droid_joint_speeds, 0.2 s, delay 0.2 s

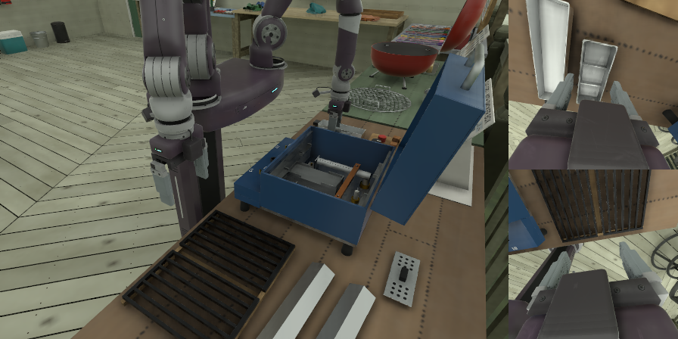R joints 57 3 31 126 1 20 -58, 198 -395 217, 0 1 -100, 0 -100 -1, 94. L joints 35 22 60 95 0 3 -31, 280 344 58, 0 0 -100, 7 -100 0, 71. Torso joints 730. Base. Camera 582 -745 594, -44 70 -56, 85 53 0

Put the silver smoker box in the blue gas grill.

[0.00, 0.08, -0.13, 0.08, 0.00, -0.02, 0.00, 0.00, 0.00, 0.03, 0.30, -0.35, 0.00, 0.02, 0.00, 0.19, -0.002, 0.000, 0.000, 0.00]
